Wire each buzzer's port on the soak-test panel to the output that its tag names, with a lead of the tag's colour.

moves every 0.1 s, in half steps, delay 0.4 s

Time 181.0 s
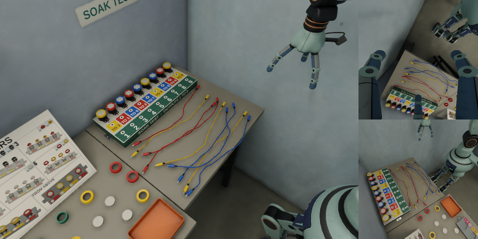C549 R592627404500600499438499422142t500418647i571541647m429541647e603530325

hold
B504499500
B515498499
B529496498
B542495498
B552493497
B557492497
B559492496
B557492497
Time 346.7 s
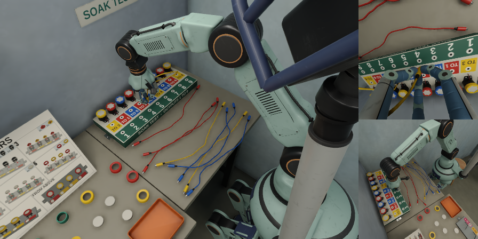C549 R463669417509599512401510492005t500490645i512506647m493504644e529576369

R500510500t500512493i480489487m515491490
hold
hold
hold
hold
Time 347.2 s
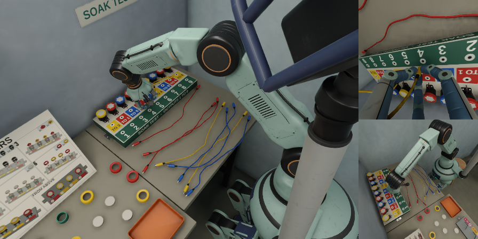C549 R462678420517594528402520493006t500490645i513506647m493504644e523581368

R502508501499500497500
R501516503497500497500
R499520502497500497500
R499520502
R500518500498500499500
R500518500
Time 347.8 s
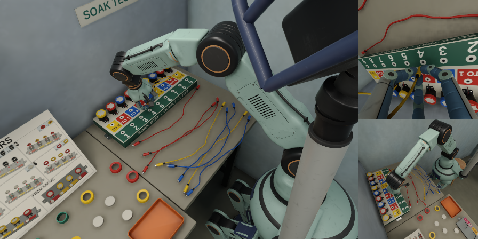C549 R462679420518594527402521493006t500490645i512506647m493505644e522582368

R500516500
R500516500t500514493i479489486m516490489
R502518501t500516491i477487484m518489487
R502518501t500518490i475486482m521488485
Rt500519489i474486481m522488484
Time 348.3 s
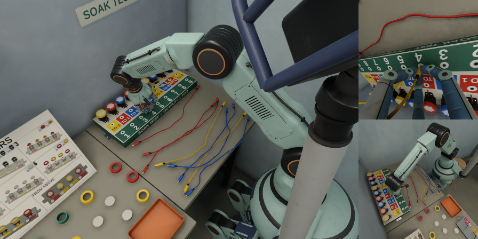C549 R462684420519595526403522493006t500489645i512506647m493505644e520585370

hold
hold
hold
R500504500
R500498500
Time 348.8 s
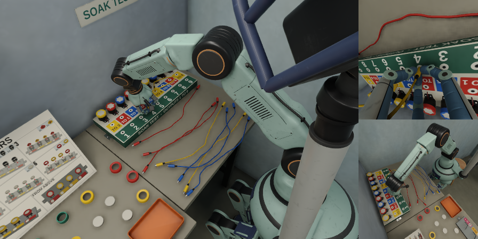C549 R462685420519595526403521493005t500489645i511506646m493504644e520585370

hold
hold
R500498500
hold
hold
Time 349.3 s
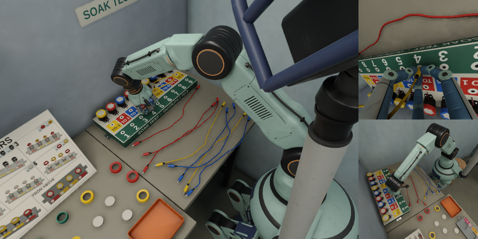C549 R462685420519595526403522493005t500490645i512506646m493504644e520585370

Rt500493498i506503499m494503499
hold
Rt500493498
Rt500490499i506504499m494503499
Rt500490502i507504501m492504501
Rt500492503i505503501m490506502
Rt500496503m492505503
Rt500499502i500500501m495503503
Ri500500501
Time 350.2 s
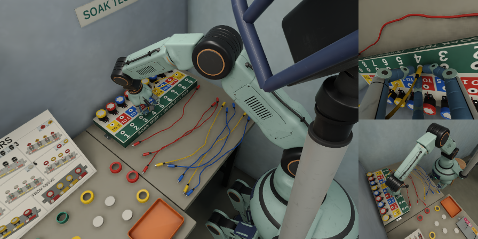C549 R462685420519595526403522493019t500481643i517509645m487507643e520585370

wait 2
Ri500501501
R500498500
R502492501495500502500i500502501
R502482501489500507500
R501464503483498511500i500500499
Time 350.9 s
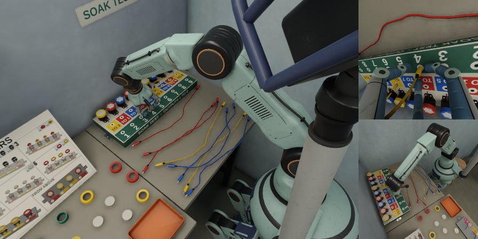C549 R462685420519595526403522493035t500474647i521512646m477513647e520585370

R501450503480498514500i500499499
R501442503480500516500
R502446501480500516500
R501458503481500512500
R501476503484500509500
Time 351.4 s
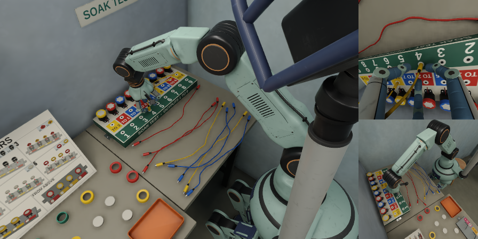C549 R462679420513598517402515490036t500474647i521513647m477513647e523583371

R500490500
hold
hold
hold
R500500500
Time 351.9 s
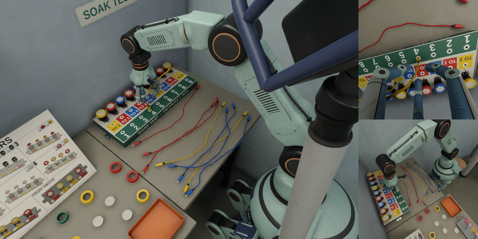C549 R462668420501600500401501489035t500474647i521513646m477513647e530578373

R500496500
R500490500
R500488500
R500488500
R500488500
R500490500
R500490500
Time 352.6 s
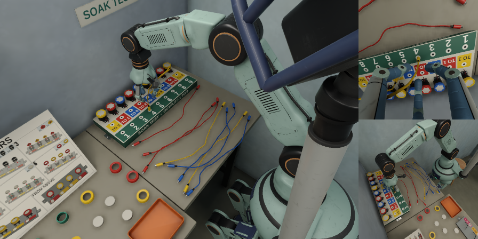C549 R462667420501600500401501489035t500474647i521513646m477513647e530577373

R500488500
R500488500
R500488500
R500488500
R500488500
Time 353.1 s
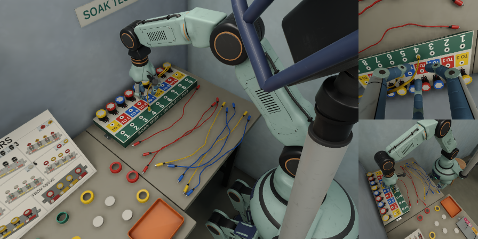C549 R462664420501600500401501489035t500474647i521513646m477513647e531577372

R500490500
R500490500
R500490500
R500488500
R500488500
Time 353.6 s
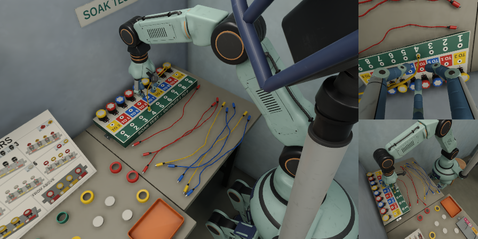C549 R462661420501600500401501489035t500474647i521513646m477513647e531576372

R500488500
R500490500
R500490500
R500488500
R500488500
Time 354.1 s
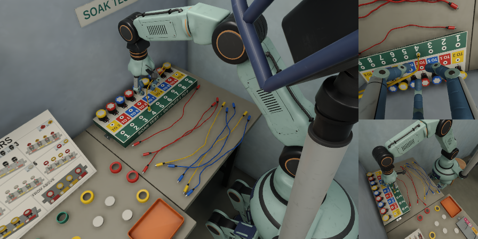C549 R462657420501600500401501489035t500474647i521513646m477513647e532575372

R500488500
R500488500
R500488500
R500488500
R500490500
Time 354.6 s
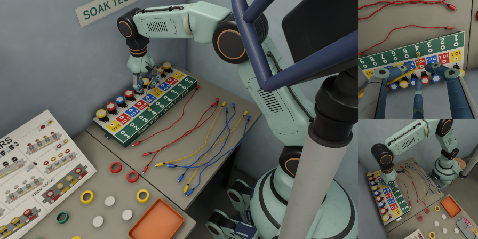C549 R462654420501600500401501489035t500474647i521513646m477513647e532575371

R500490500
R500488500
R500488500
R500490500
R500490500
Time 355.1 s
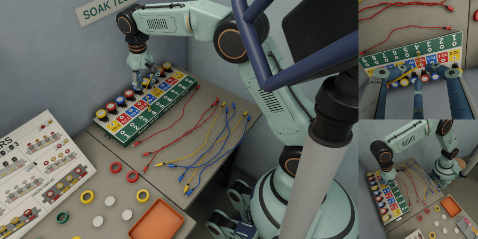C549 R462651420501600500401501489035t500474647i521513646m477513647e533575371

R500488500
R500488500
R500488500
R500490500
R500490500
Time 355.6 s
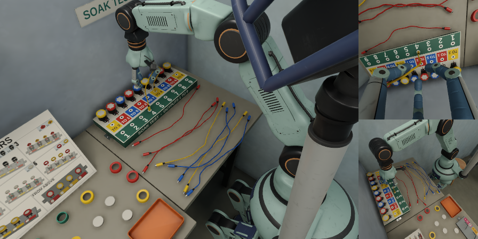C549 R462648420501600500401501489035t500474647i521513646m477513647e533574371

R500488500
R500488500
R500490500
R500490500
R500488500
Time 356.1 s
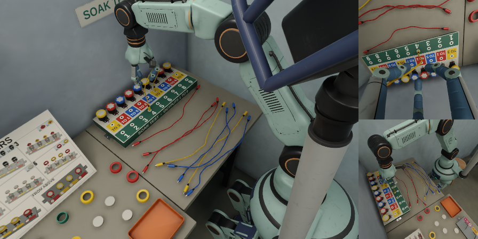C549 R462645420501600500401501489035t500474647i521513646m477513647e533574371

R500488500
R500488500
R500490500
R500490500
R500488500
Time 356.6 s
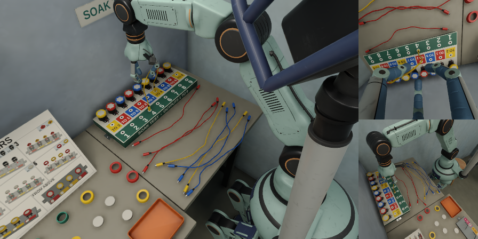C549 R462642420501600500401501489035t500474647i521513646m477513647e533574370

R500488500
R500490500
R500490500
R500488500
R500488500
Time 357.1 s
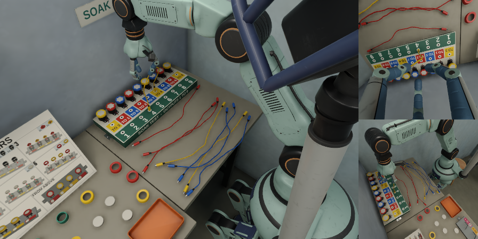C549 R462639420501600500401501489035t500474647i521513646m477513647e533574370

R500488500
R500490500
R500490500
R500488500
R500488500
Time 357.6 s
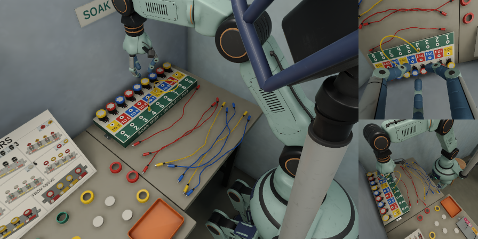C549 R462636420501600500401501489035t500474647i521513646m477513647e533574370

R500490500
R500494500
hold
hold
hold
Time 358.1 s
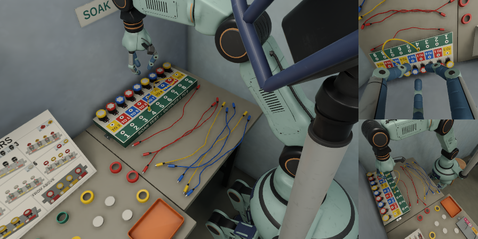C549 R462633420501600500401501489035t500474647i521513646m477513647e533574370

hold
hold
R503492499
R506484494500502500500
R513472479502506501500
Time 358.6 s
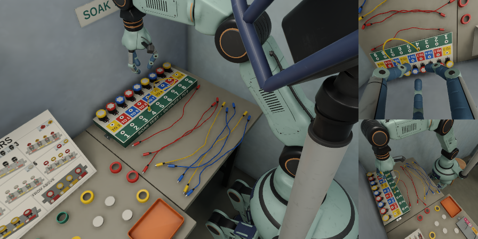C549 R462632420501600500401501489035t500474647i521513646m477513647e533574370

R523468459506508502500
R534484433508512503500
R539506410509516503500
R540520402509518503500
R539528404508518503500
R538542409508516501500
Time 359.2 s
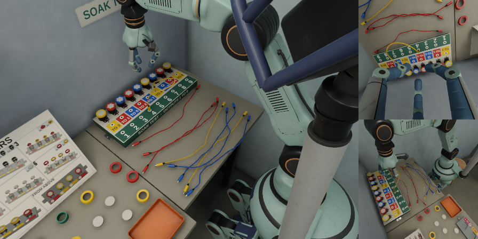C549 R464627415500600502400500493035t500474647i521513646m477513647e538569366

R536558415508516501500
R528576431508518503500
R519590450509518503500
R510600472510516501500
R505606487508516501500
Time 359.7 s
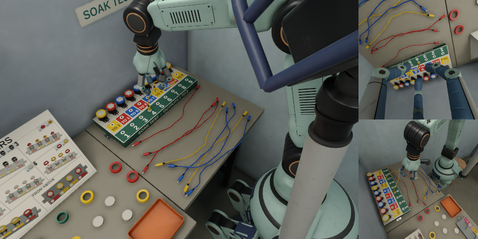C549 R475633390499599512400498509035t500474647i521513646m477513647e556556351

R497608497508518503500
R489606507509518503500
R468592525509518503500
R448574539509516503500
R441548548509514503500
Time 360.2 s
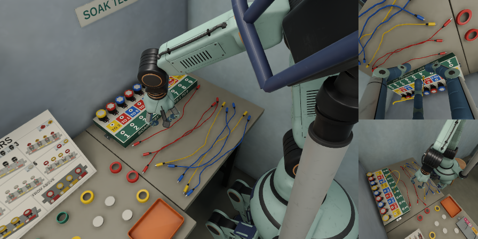C549 R480658378500598522403494524035t500474647i521513646m477513647e556556349

R444522546508510503500
R458508536504506501500
R473504523
R487500513
R496500505
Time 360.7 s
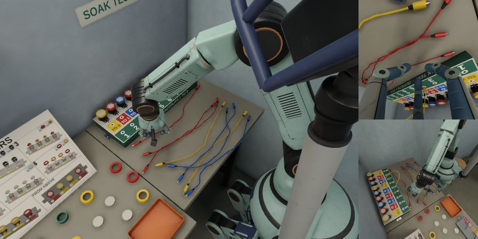C549 R471680386502595530408490539035t500474647i521513646m477513647e537565354

R500500500
hold
Rt500509500i508504500m506497501
Rt500510500i512506502
Rt500509500i513507503m506496500
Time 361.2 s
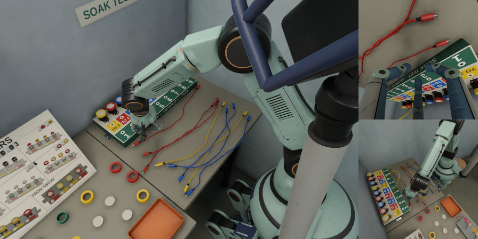C549 R464681392502595531409489541035t500474647i521513646m477513647e531570356

Ri513508502m506496499
Rt500502500i513508501
Ri514508501
Ri513508500
Ri512507499
Ri510505498
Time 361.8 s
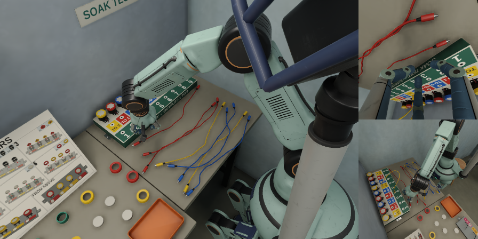C549 R464681391502595531409489541034t500484647i534519649m483509647e531570356

Ri509505497
hold
hold
R499508502
R499518504
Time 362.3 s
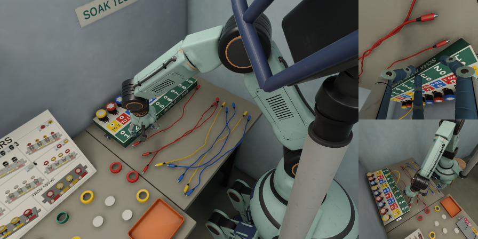C549 R464681391502595531409489541045t500485647i552530649m486508646e531570356

R498528506
R496534505
R494534504
R497528503
R503524499
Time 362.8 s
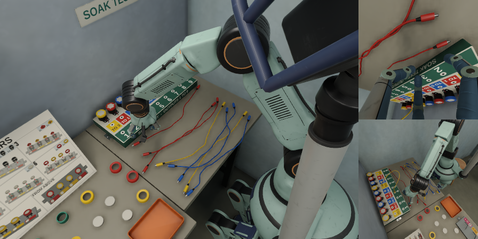C549 R464683392502595531409489541049t500485647i558533647m486508646e530570356

R508516494
R515510488
R521504482
R524504479500500500500i501497501
R524504479i502495501
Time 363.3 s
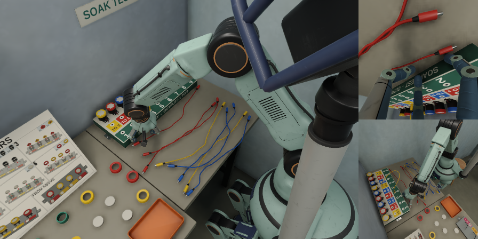C549 R464691393502595531409489541049t500485647i558533647m486508646e526574358

R520502486i503493501
R514502490i503491501
R508496496i502491501
R503486499i501491500
R497472501i498496500
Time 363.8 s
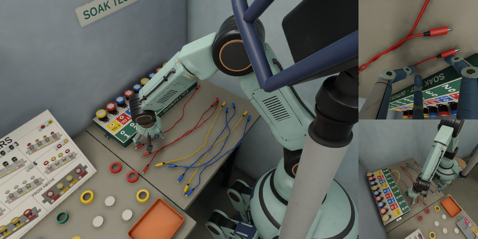C549 R469692388501595531410488541050t500485647i558536646m486508646e529571356

R497462501i497504499
R499466502i498507500
R497476501i499507500
R497490501
hold
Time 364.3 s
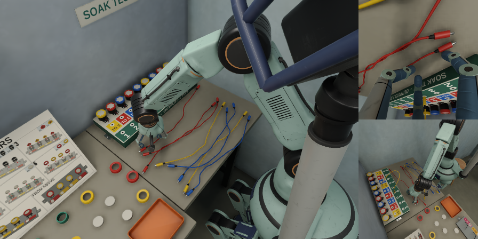C549 R470689387502595531410488541048t500485647i560525647m486508646e532569355

R500500500
hold
hold
Rt500490500i486492502m494504500
hold
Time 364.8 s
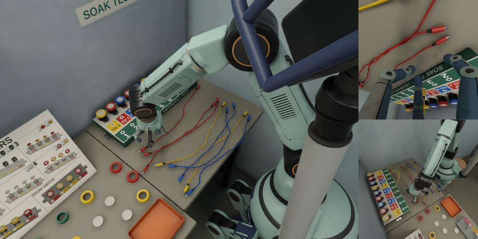C549 R470684387502595531410488541049t500485647i558533647m486508646e534567355

Rt500490500i486492501m493504500
Ri486492500m494503500
Rt500498500i487492499
Ri488493499
Ri489493499m499501500
Ri490494499
Ri490494499
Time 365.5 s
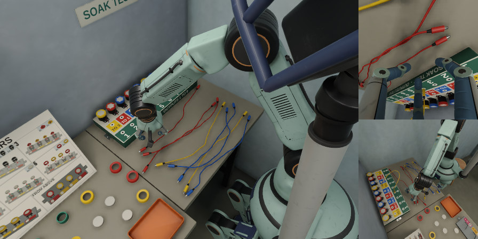C549 R470684387502595531410488541049t500473647i540523649m479512646e534567355

hold
hold
hold
R500494500494498500500
R498490499485498501500
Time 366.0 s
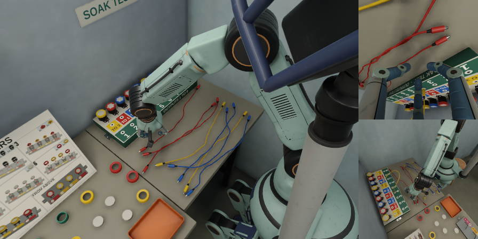C549 R470684387502595531410488541038t500473647i524514647m477513646e534567355

R491488497478496503500
R480488491474496502500
R470490483474496502500
R463494479474496502500
R465498479476496502500
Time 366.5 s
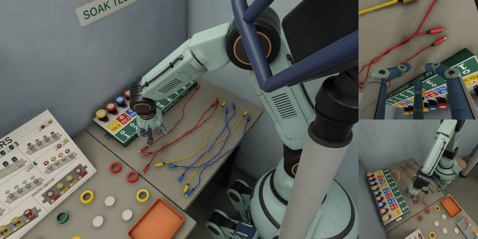C549 R469682387501597524409491541036t500473647i522512647m477513646e535567355

R470498483480496502500
R480500489
R488500492
R496500494
hold
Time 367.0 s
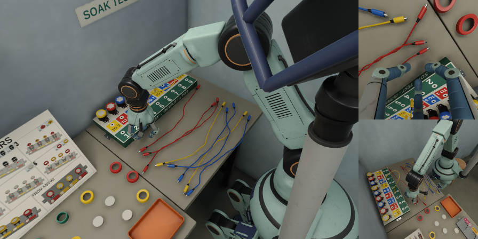C549 R461681382499600501408498538036t500473647i522512647m477513646e532570358

hold
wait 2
R499508496497500501500
R501518490
R503532484
R503542480
